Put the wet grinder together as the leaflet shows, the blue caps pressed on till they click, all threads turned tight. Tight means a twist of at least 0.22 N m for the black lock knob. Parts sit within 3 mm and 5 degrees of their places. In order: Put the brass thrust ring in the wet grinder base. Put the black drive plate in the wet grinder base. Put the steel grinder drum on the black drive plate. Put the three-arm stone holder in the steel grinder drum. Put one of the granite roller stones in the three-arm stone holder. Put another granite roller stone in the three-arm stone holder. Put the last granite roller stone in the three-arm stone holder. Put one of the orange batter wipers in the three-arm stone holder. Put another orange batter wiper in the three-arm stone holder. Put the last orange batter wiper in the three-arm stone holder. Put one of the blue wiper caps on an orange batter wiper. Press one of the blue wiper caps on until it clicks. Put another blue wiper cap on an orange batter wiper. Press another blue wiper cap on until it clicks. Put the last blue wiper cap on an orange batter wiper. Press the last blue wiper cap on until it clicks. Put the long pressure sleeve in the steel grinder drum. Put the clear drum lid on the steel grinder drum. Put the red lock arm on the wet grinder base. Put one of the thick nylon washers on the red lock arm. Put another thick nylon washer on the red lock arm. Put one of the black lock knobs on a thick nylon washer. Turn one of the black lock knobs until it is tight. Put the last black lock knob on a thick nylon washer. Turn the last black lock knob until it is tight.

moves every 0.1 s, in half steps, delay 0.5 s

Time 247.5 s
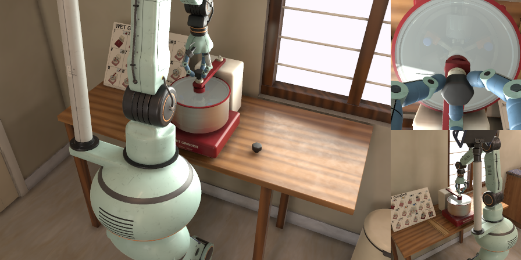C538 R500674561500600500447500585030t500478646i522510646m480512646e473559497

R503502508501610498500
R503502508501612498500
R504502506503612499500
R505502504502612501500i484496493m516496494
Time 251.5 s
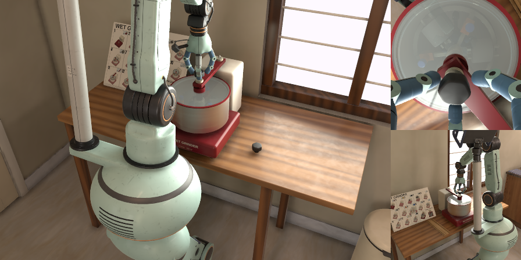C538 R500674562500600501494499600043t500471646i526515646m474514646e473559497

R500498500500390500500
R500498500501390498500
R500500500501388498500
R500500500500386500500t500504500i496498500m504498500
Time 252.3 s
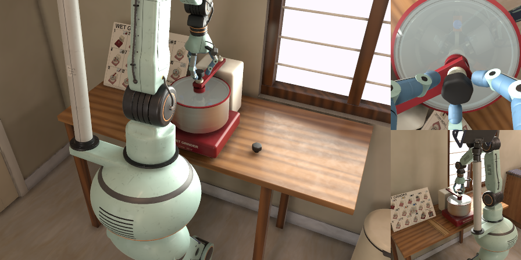C538 R500674562500600501402501481043t500471646i526515646m474514646e473559497

R500500500500544500500t500504501i501500500m501500500
R500500500500590500500t500504499i492495497m507496497
R500500500500610500500t500511495i481490492m516491492
R500500500500612500500t500518490i473486485m523486486
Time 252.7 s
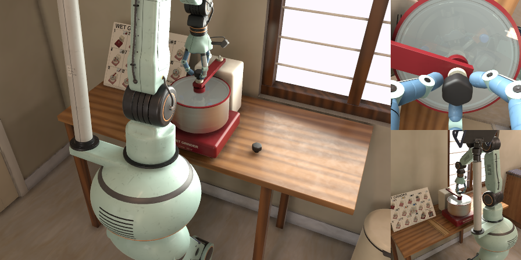C538 R500674562500600500443500418036t500475646i523514647m477512646e473559497

R500500500500610500500t500518490i473486485m523486486
R500500500500612500500t500518490
R500498500500612500500
R499498502500612500500t500519491m523487486
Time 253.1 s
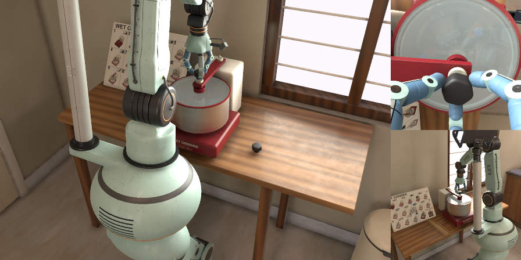C538 R500674562500600501415500448031t500477647i522512646m480512646e473559497

R499498502500614500500i474487485
R499498502500612500500
R499498502500612500500
R499498502500612500500
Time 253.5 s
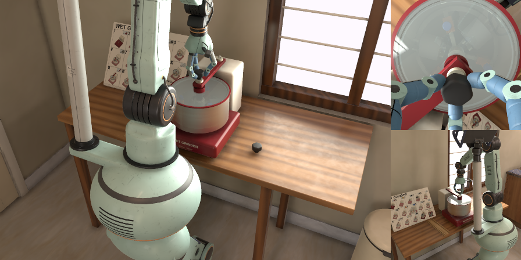C538 R500674562500600501404500529029t500478645i521511646m481510645e473559497

R499498502500612500500
R498498504500610500500
R498498504500612500500
R498498504500612500500
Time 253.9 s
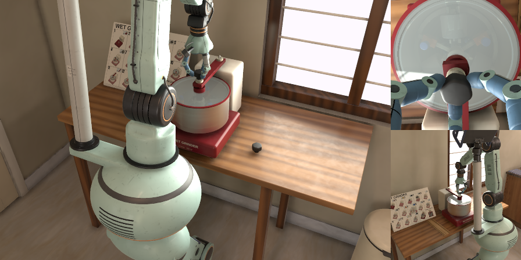C538 R500674562500600500459500591029t500478646i521511646m481510645e473559497

R498498504502612501500
R498498504503612499500
R500498504500612500500
R500498504500612500500
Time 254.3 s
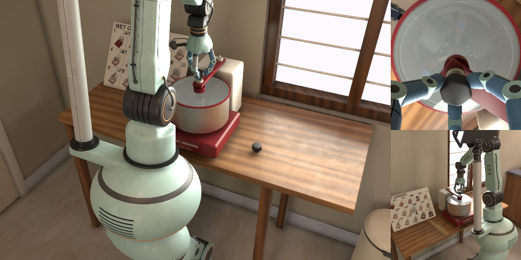C538 R500674562500600500541500591029t500477646i520511646m480510645e473559497

R500498504500614500500
R500498504500610500500
R501498503501610498500
R501498503501612498500
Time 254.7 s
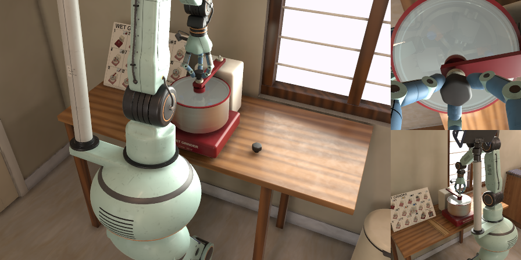C538 R500674561500600500596499529029t500478646i520511646m480510645e473559496

R501498503502610501500
R501498503502612501500t500515493i481490490m518490491
R501496503500614500500t500505498i493496497m507496497
R501496503500604500500t500499500i501500500m499500500
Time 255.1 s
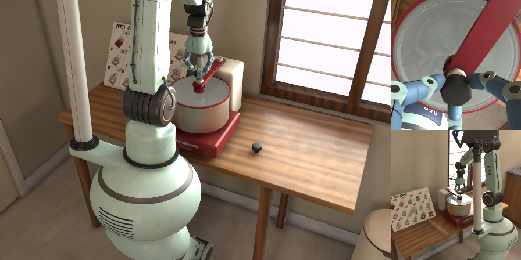C538 R500674562500600500585500447029t500478646i520512646m480510645e473559497

R501498503500564500500t500497500i502501500m497501500
R502498501500522500500t500495500i503502500m496501500
hold
hold
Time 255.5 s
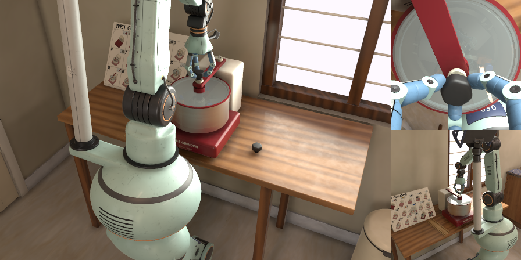C538 R500674562500600501515501401029t500478646i520512646m480510646e473559497

R498500499500452500500t500499500m499501500
R498502499500404500500t500498500i501500500m499502500
R500502500500388500500
R500500500500388500500i501501500
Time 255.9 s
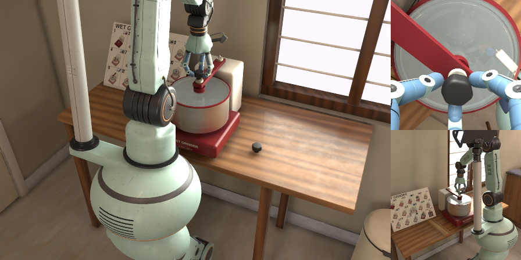C538 R500674562500600501476501403037t500474646i523514646m476512646e473559497

R500500500500388500500i501501500m499501500
R500500500500388500500
R500500500500388500500
R500500500500388500500
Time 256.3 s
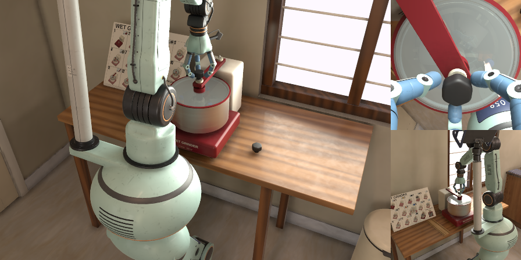C538 R500674562500600500532500405041t500471646i525514646m475514646e473559497

R501500498500388500500
R501500498500390500500
R500500500500390500500
R500500500500388500500
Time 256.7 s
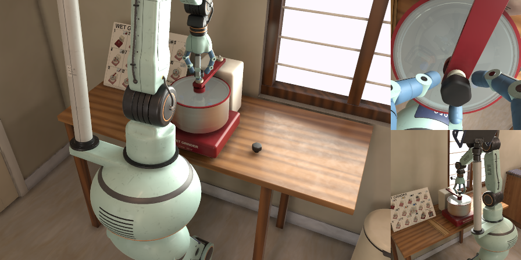C538 R500674562500600500588500452043t500471646i526515646m474514646e473559497

R500500500500388500500
R500500500500388500500
R500500500500388500500
R500500500500388500500
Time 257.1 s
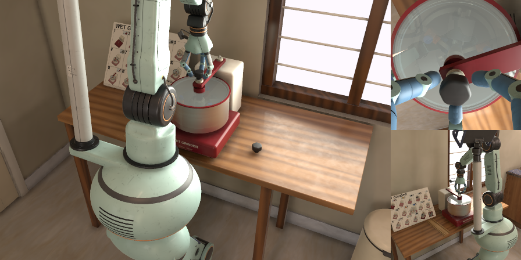C538 R500674562500600500594499534043t500471646i526515646m474515646e473559497

R500500500500388500500
R500500500500388500500
R500500500500388500500
R500500500498388499500
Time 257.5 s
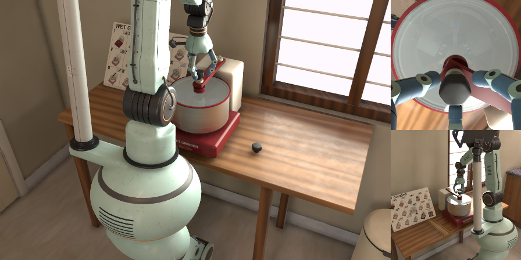C538 R500674562500600501535499594043t500471646i526515646m474515646e473559496

R500500500498388499500
R500500500500388500500
R500500500500386500500
R500500500500390500500
